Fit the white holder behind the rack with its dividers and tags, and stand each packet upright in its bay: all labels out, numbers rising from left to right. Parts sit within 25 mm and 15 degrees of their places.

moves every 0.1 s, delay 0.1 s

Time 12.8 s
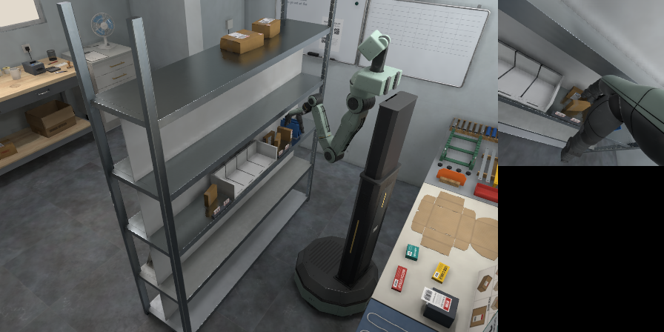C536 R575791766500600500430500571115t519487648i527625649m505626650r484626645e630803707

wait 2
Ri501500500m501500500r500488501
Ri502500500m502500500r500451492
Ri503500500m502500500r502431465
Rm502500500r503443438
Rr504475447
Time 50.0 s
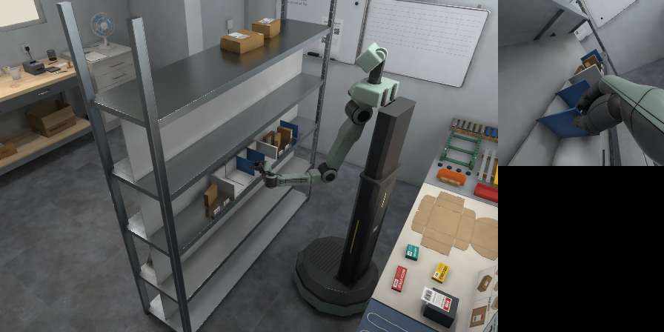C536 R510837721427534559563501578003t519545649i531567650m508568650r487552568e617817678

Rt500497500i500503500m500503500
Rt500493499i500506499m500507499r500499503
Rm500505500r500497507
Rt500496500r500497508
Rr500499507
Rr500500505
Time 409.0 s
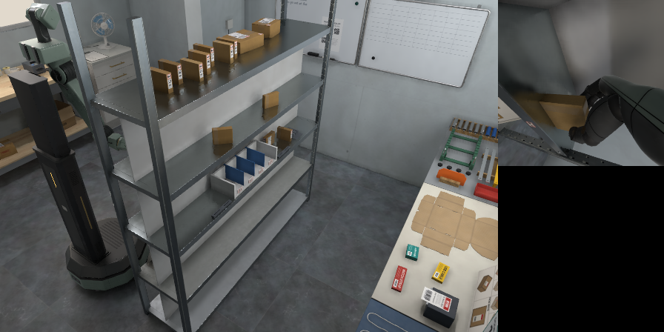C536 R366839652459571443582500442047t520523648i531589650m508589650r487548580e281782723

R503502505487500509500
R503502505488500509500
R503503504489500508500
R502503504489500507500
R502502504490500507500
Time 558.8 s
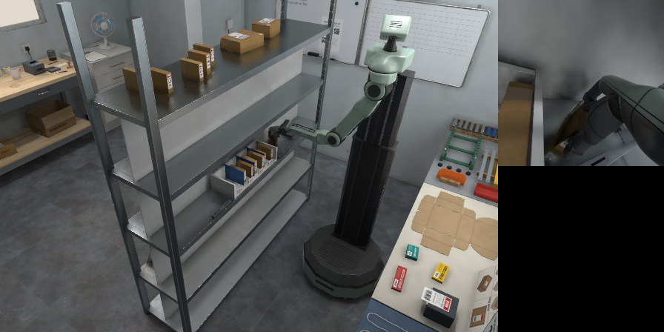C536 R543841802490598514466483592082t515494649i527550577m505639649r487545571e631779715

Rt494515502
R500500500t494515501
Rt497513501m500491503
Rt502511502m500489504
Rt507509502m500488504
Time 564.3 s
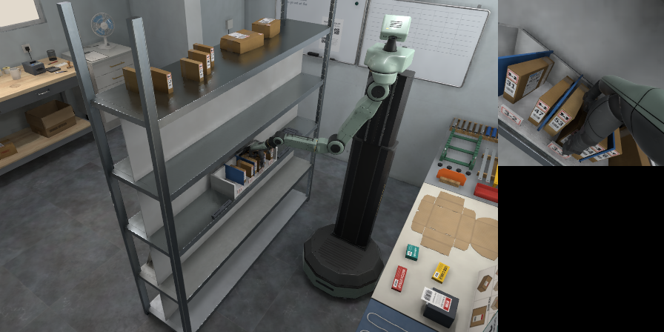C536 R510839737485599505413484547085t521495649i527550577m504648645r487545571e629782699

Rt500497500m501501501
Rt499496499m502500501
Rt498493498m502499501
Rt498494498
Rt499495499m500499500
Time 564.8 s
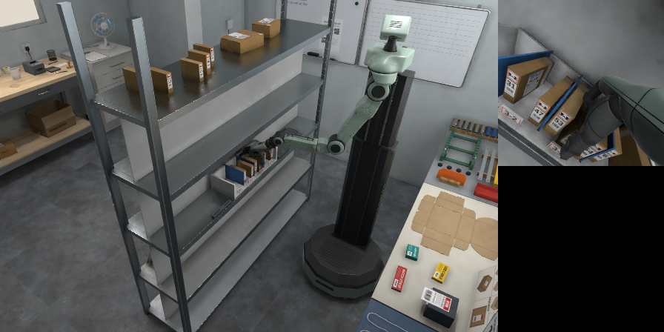C536 R510838737485599505413484547092t521488648i527550577m506649646r487545571e630782699

Rt499496499
hold
Rt500498499m499501499
R501499502
R504491507
R508482514
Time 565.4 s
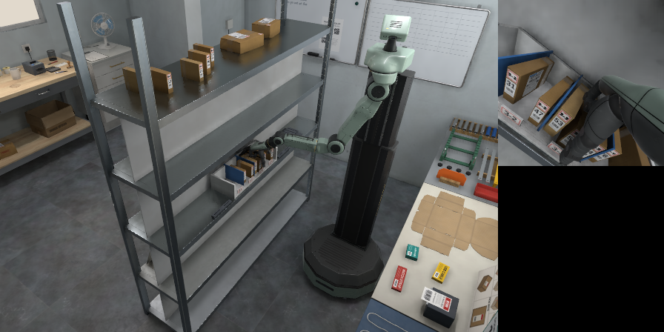C536 R510838738484599505413484547097t520483646i527550577m505649645r487545571e630782699

R511475520t500501500
R513472521
R514476515500499500500t500501501
R515481506500499501500t500501501
R523480494500499502500t500500501
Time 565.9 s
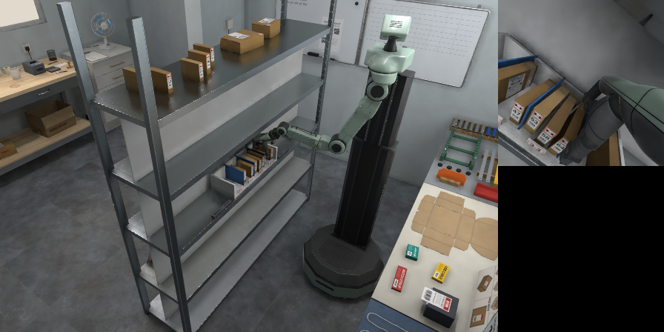C536 R516826747484599505413483547097t520483646i527550577m505649645r487545571e633783701

R533475484501499503500t500499499
R541472477502498504500
R543470474502496505500
R542467473504495504500t500501501
R539464473506495503500t500503501
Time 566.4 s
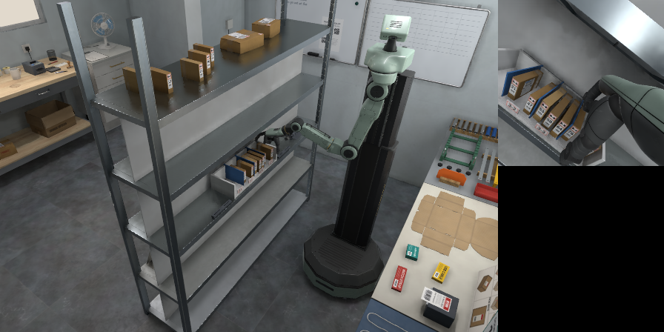C536 R534811738476597507413475543098t520483646i527550577m505649645r487545571e652788694

R535460473509493501500t500501501
R531456475513491499500t500499499
R523450479518489497500
R513446484524487494500
R501447491527486491500t502499500
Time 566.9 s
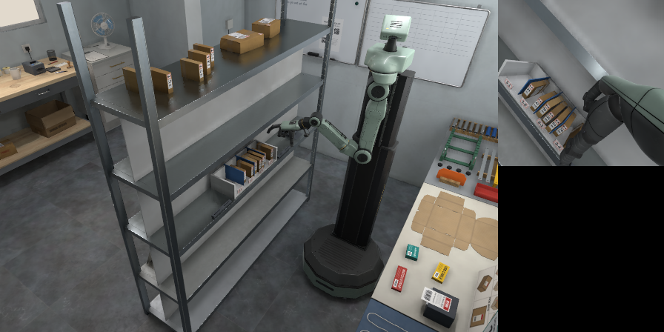C536 R552788725472593525409466523098t520483646i527550577m505649645r487545571e667790687

R492449496529487490500t502500500
R486451500530488490500t499501501
R484451502531489490500
R483450503531490490500t499500500
R482448504530491492500t500499499
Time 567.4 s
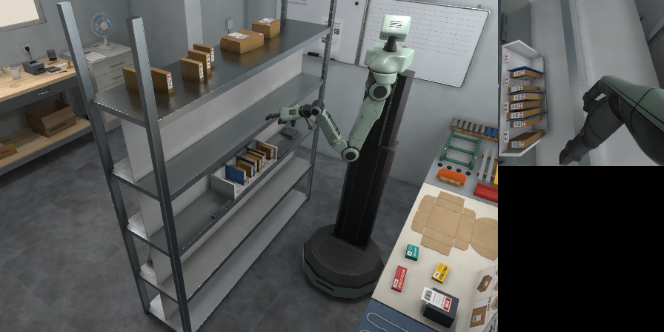C536 R549759725475571566403481484097t520483646i527550577m505649645r487545571e646787690

R482446504527493495500
R485446502523496498500t499500500
R492444498516500505500t500503501
R500442493509504511500t500503501
R507441488501508517500t500500501
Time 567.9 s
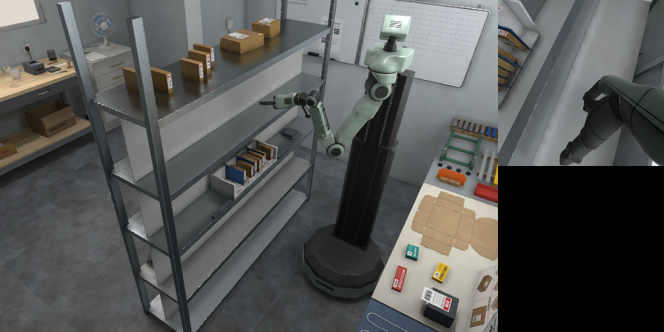C536 R541727727472537589405498470097t520484646i527550577m505649645r487545571e623779687

R512442485493510522500t500500501
R513443487487512524500t500501501
R511444491483513525500t500500501
R506447498482512522500t500497499
R502450504483510519500
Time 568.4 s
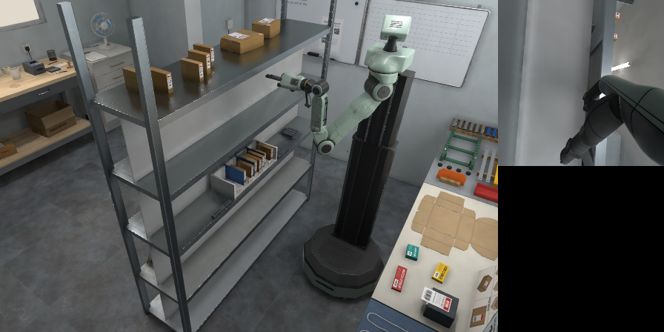C536 R546695721475540588410458494096t520485647i527550577m505649645r487545571e603766677

R497452510484509516500
R492455516486507511500
R487456521488506508500
R482456526489505506500
R478456529489503504500
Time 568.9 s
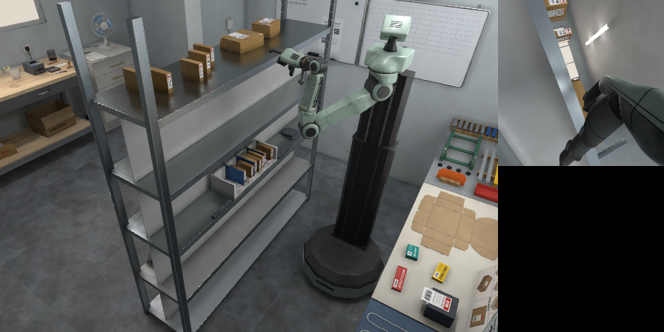C536 R543670727476558578425438523099t520482646i527550577m505649645r487545571e579739678

R474456533490502502500
R472457535490501500500
R472461534490500498500
R473465533490499497500
R475469530491499496500
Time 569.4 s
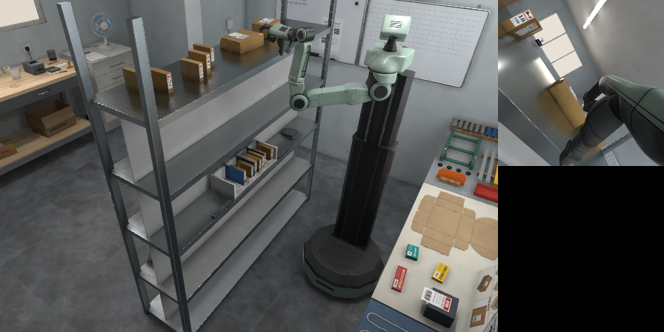C536 R529647744479573565427444540099t520482646i527550577m505649645r487545571e567706698

R477474526492498496500
R478478523492497495500
R480481521491497495500
R483485518491498495500
R485489515491497494500
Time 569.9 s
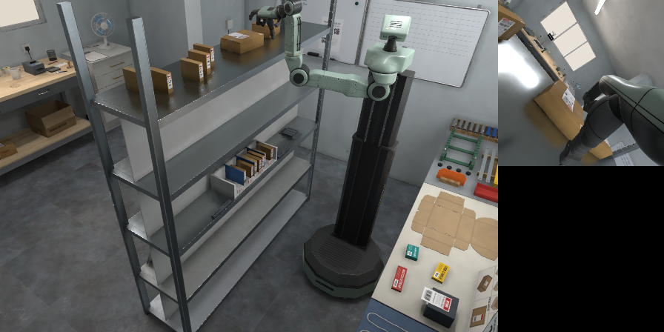C536 R517633758487586550422460548099t520482646i527550577m505649645r487545571e569679713

R486490514491497493500
R488492512492497494500
R491496508492497494500
R493499505493497495500
hold
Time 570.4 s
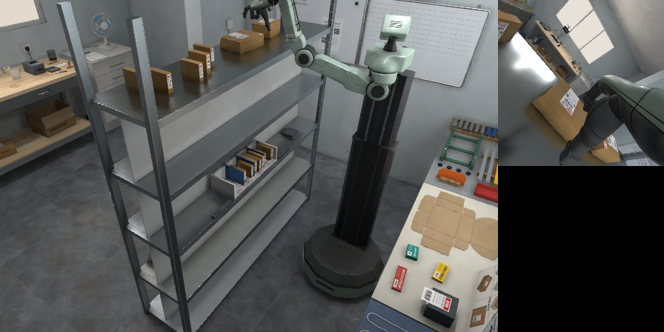C536 R511629765499594534416480550099t520482646i527550577m505649645r487545571e576656720

hold
hold
hold
hold
hold
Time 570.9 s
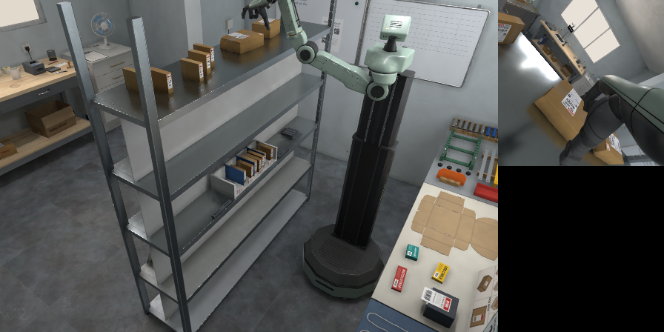C536 R510629765499595532415483549099t520482646i527550577m505649645r487545571e577654721

B506500499
B518500496
B531500493
B541500492
B548500490
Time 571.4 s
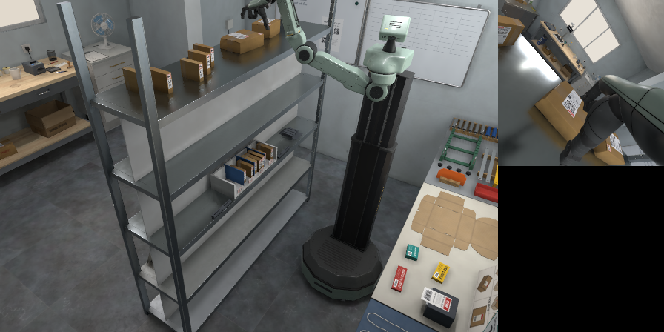C536 R508628763499595531415483550099t520482646i527550577m505649645r487545571e573654717

B552499489
B552499489
B548500491
B540500493
B529500493
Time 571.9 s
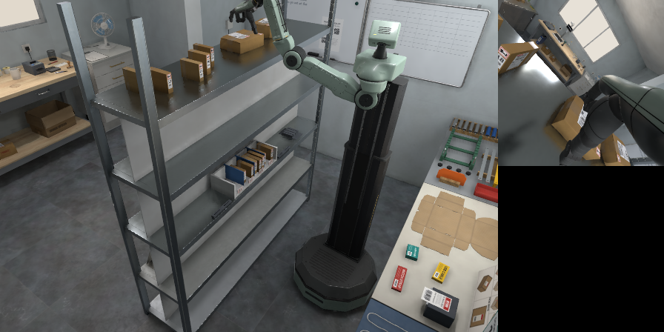C536 R492629745501595532417483553099t520482646i527550577m505649645r487545571e557654699

B517500496
B508500500
B511500503
B523500507
B536500511
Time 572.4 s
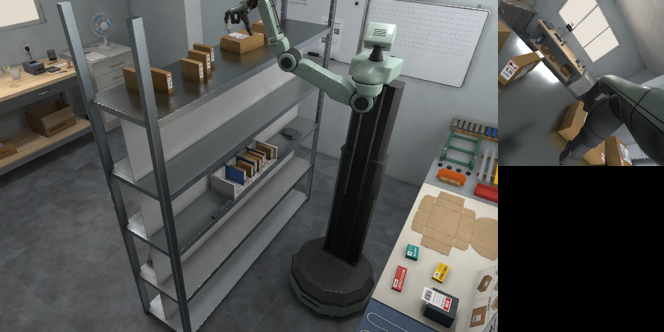C536 R487629740501595532418483554099t520482646i527550577m505649645r487545571e551654692

B545500515
B550501517
B552501517
B550501514
B545500512
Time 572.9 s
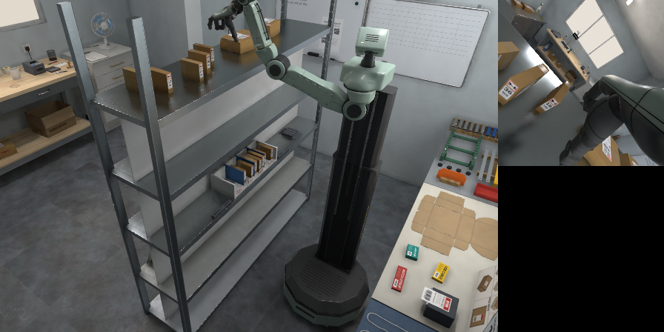C536 R467629709500595532415483549099t520482646i527550577m505649645r487545571e534654667

B536500510
B524500508
B511500505
hold
hold
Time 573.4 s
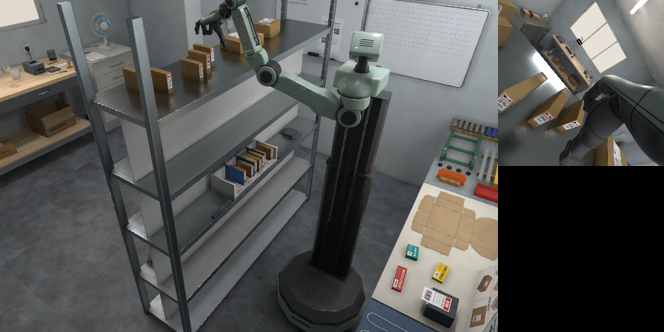C536 R455629689499595532413483546099t520482646i527550577m505649645r487545571e524654650

hold
hold
hold
hold
hold
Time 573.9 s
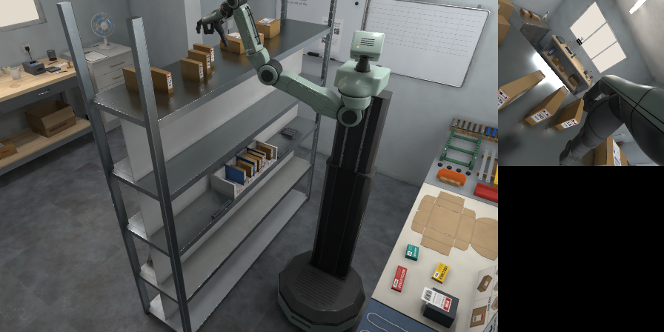C536 R457629691498595532413483546099t520482646i527550577m505649645r487545571e524654650

hold
R499507509
R493516513
R487523516
R484525517
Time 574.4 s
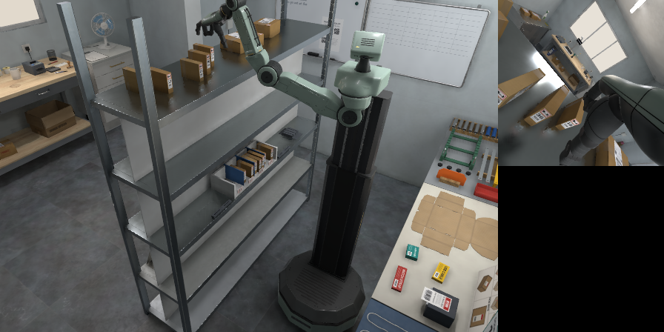C536 R455632694498595532413483547099t520482646i527550577m505649645r487545571e524656652

R485521509
R488513500500500500500
R494504496
R499500497
hold
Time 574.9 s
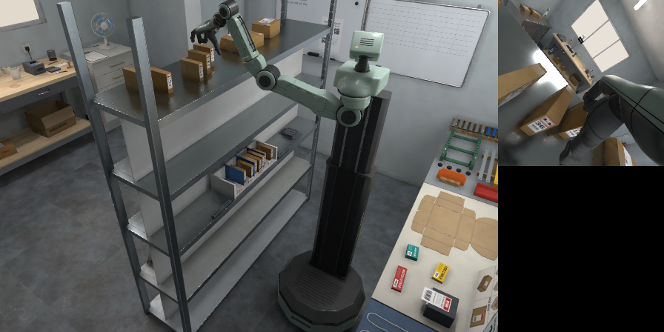C536 R448641698499595531413484547099t520482646i527550577m505649645r487545571e523661653

hold
hold
hold
Rt500509503m500493503
hold
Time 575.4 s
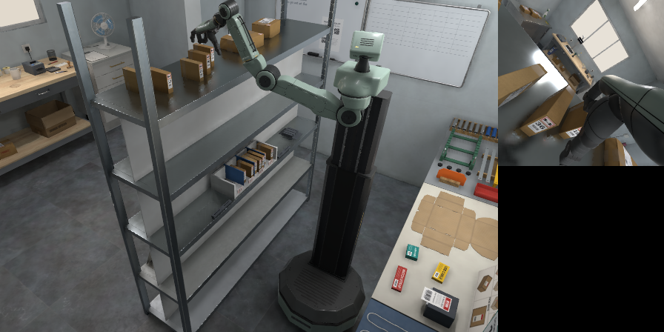C536 R448641698499595531413483547099t520482646i527550577m505649645r487545571e523661653

hold
Rm500497501
Rm500498500
hold
hold
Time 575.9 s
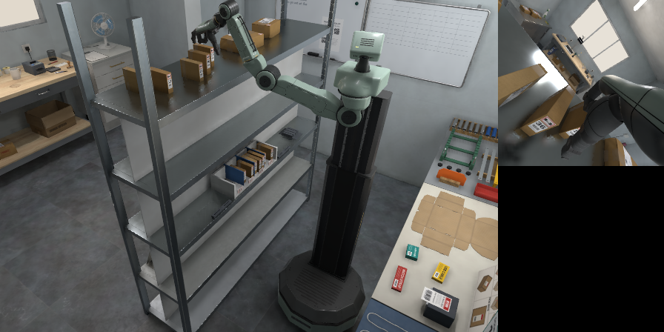C536 R448641698499595531413483546086t520491649i527550577m505641648r487545571e523661653

hold
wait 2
R495502492
R489503484
R486504478
R486504477500501500500
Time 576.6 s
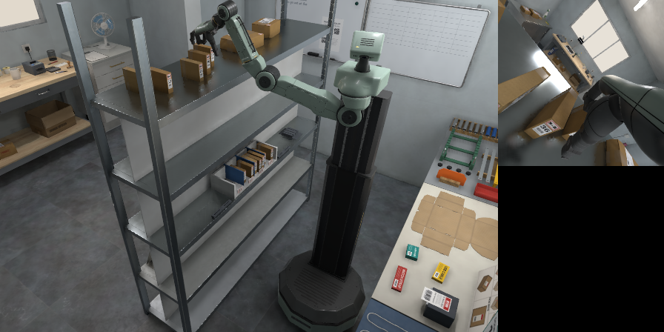C536 R446642695499595531413484547085t520491649i527550577m505640648r487545571e522661650

R488507481
R492510486
R497515493
R502517498
R502511499
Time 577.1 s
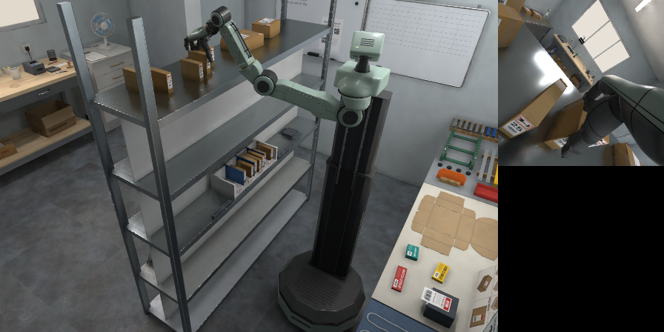C536 R440647686499595531414483547085t520491649i527550577m505640648r487545571e519665644

hold
hold
hold
R501500500
hold
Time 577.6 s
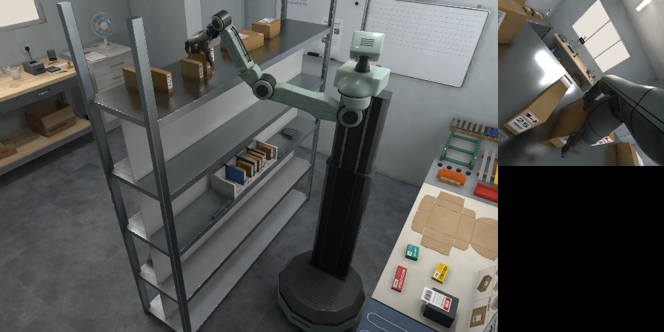C536 R441650685499595531413483547085t520491649i527550577m505640648r487545571e519669644

Rt497498499m500493502
Rt496511502
Rt494517503
Rm500495501
Rt498515502m500494501
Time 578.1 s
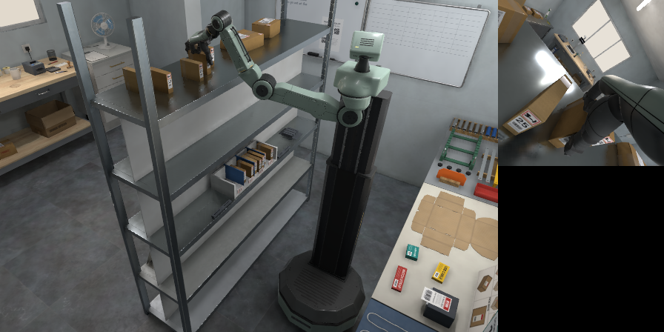C536 R441650686499595531413484547074t515500650i527550577m505635649r487545571e519669644

Rt497516502
Rt495516501m501493502
hold
Rt498511501m501490503
Rt503510501
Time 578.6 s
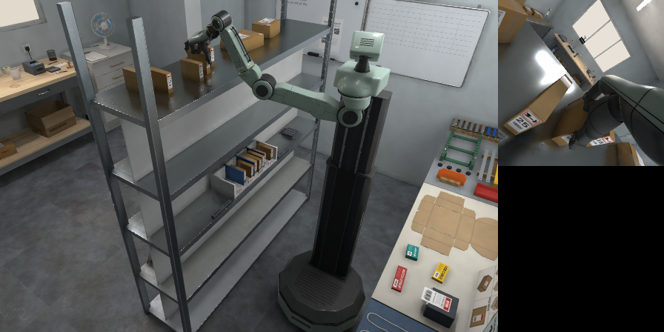C536 R441650686499595531413484547069t510507651i527550577m505640648r487545571e519669644

Rt507510502m500488503
hold
hold
hold
hold
